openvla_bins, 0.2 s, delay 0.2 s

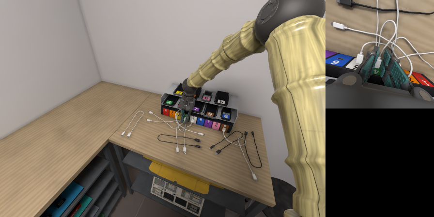R 141 66 898, -4 84 54, -91 -25 32, 15. Base. Head 1 38. Camera 648, 0 -79 -61

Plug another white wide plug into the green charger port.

128 128 129 129 128 128 57 128 128 128 128 128
